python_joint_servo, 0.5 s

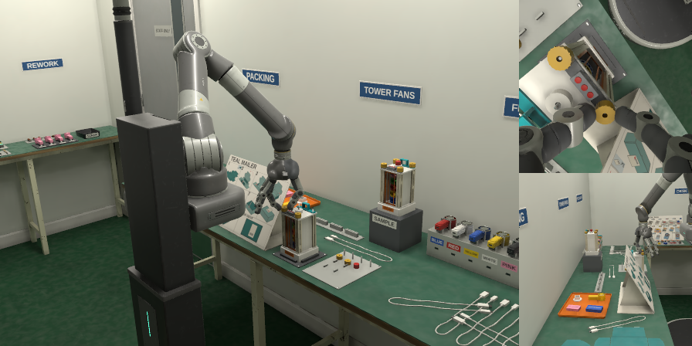R joints -66 41 -65 135 48 50 162, 428 57 199, 0 0 -100, -77 64 0, 18, tips 0 -22 176, 30 95 177, 0 19 178, -30 97 176. Torso joints 865. Base. Camera -709 -1259 881, 59 75 -31, 78 -63 -4
arm.servo_j([-1.153, 0.722, -1.129, 2.357, 0.840, 0.871, 2.822])
arm.gripper.move(0.018)
arm.move_thumb(0.000, -0.022, 0.176)
arm.move_index(0.030, 0.095, 0.177)
arm.move_middle(0.000, 0.019, 0.178)
arm.move_ring(-0.030, 0.097, 0.176)
torso.move(0.865)
base.move(0.000, 0.000, 0.000)

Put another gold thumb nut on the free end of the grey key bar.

arm.servo_j([-0.975, 0.547, -0.901, 2.359, 0.655, 0.674, 2.098])
arm.gripper.move(0.022)
arm.move_thumb(0.000, -0.023, 0.176)
arm.move_middle(0.000, 0.022, 0.178)
arm.move_ring(-0.030, 0.096, 0.176)
torso.move(0.864)
